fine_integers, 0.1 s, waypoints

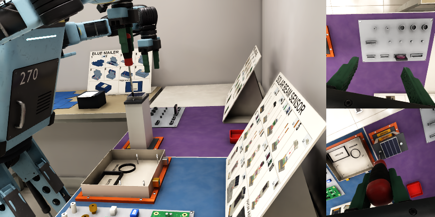R 419 22 351, 2 0 -100, 16 99 1, 29. L 416 330 239, 1 1 -100, 26 97 1, 75. Base. Camera 723 -927 428, -21 94 -28, 98 19 -9
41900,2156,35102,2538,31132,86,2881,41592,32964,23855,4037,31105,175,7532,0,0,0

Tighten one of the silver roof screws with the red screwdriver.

41942,2130,34935,-4521,30897,9,31,41581,32952,23887,4057,31103,196,7532,32,-13,-2
